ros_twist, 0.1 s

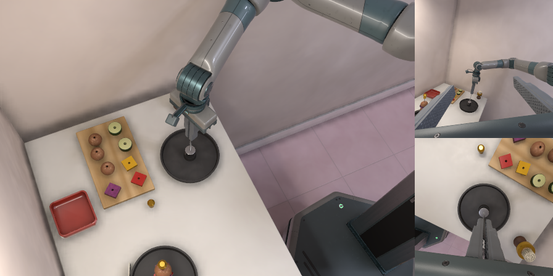R 537 -502 155, 0 0 -100, 25 -97 0, 4. L 429 95 524, 12 -99 -7, -91 -14 38, 128. Camera 859 -4 1285, -28 -37 -89, -86 50 6

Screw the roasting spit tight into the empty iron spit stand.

right_twist: {linear: {x: 0.000, y: 0.000, z: 0.000}, angular: {x: 0.00, y: 0.00, z: -2.10}}
right_gripper: {position: 0.000}
left_twist: {linear: {x: 0.000, y: 0.000, z: 0.000}, angular: {x: 0.00, y: 0.00, z: 0.00}}
left_gripper: {position: 0.128}
